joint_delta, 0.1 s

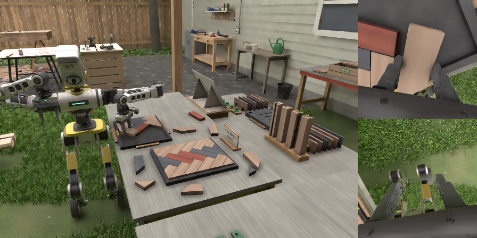R joints 123 35 -87 97 -59 107 -112, 380 -130 238, 0 0 -100, 0 -100 0, 59. L joints 109 66 -96 129 -74 101 108, 307 259 73, -10 10 -99, 70 -70 -14, 48. Torso joints 277. Base. Camera 1691 98 749, -86 31 -41, 34 94 -1

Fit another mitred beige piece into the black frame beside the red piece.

R499499499498499500498500 L499498500497500500499490 B476500500
